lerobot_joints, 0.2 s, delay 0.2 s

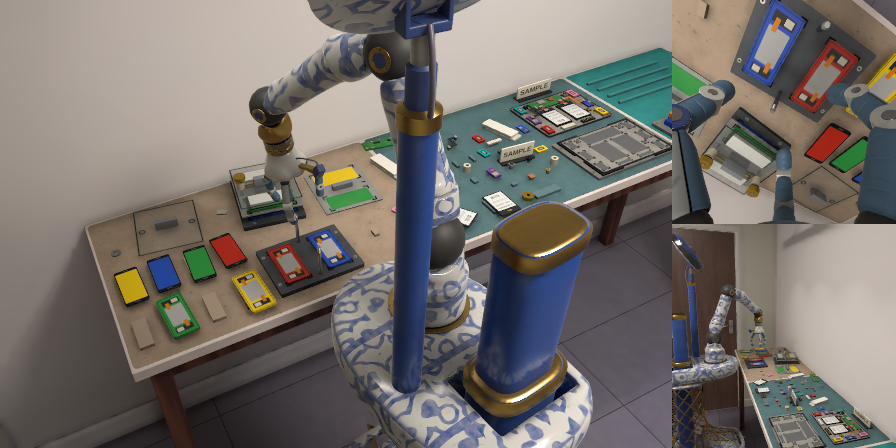R joints 2 13 23 117 -15 56 -54, 415 85 158, -3 -14 -99, 12 98 -14, 94, tips 0 -58 147, 45 27 147, -46 27 147. Torso joints 550. Base. Camera -597 614 1046, 65 -40 -64, -56 -83 -4
{"j1.pos": 2.5, "j2.pos": 13.2, "j3.pos": 23.2, "j4.pos": 116.7, "j5.pos": -14.5, "j6.pos": 56.4, "j7.pos": -54.3, "grip.pos": 66, "thumb_x.pos": 0.0, "thumb_y.pos": -58.2, "thumb_z.pos": 147.1, "index_x.pos": 45.3, "index_y.pos": 26.6, "index_z.pos": 146.9, "middle_x.pos": -46.4, "middle_y.pos": 26.8, "middle_z.pos": 146.8, "t1.pos": 550.5, "forward.pos": 0.0, "left.pos": 0.0, "turn_left.pos": 0.0}

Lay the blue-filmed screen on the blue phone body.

{"j1.pos": -8.0, "j2.pos": 25.0, "j3.pos": 25.5, "j4.pos": 99.2, "j5.pos": -15.7, "j6.pos": 62.5, "j7.pos": -43.2, "grip.pos": 56, "thumb_x.pos": 0.0, "thumb_y.pos": -55.4, "thumb_z.pos": 147.1, "index_x.pos": 43.7, "index_y.pos": 25.2, "index_z.pos": 146.9, "middle_x.pos": -43.7, "middle_y.pos": 25.7, "middle_z.pos": 146.8, "t1.pos": 550.5, "forward.pos": -0.2, "left.pos": -0.1, "turn_left.pos": 0.0}
